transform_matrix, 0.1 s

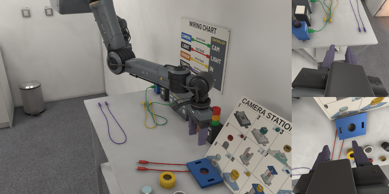R 252 -680 146, 0 0 -100, -13 -99 0, 60. L 334 215 182, -25 -78 -57, -95 31 0, 30. Base. Camera -268 -1335 685, 39 82 -42, 90 -44 -1
right matrix: 0.991 -0.134 0.002 0.252 -0.134 -0.991 0.004 -0.680 0.002 -0.004 -1.000 0.146; gripper: 0.060
left matrix: -0.179 -0.950 -0.254 0.334 -0.538 0.311 -0.783 0.215 0.824 -0.004 -0.567 0.182; gripper: 0.030
base: 0.000 0.000 0.000

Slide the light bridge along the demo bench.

right matrix: 0.991 -0.134 0.003 0.260 -0.134 -0.991 -0.001 -0.691 0.003 0.001 -1.000 0.141
left matrix: -0.179 -0.950 -0.255 0.334 -0.539 0.312 -0.783 0.216 0.823 -0.003 -0.568 0.182
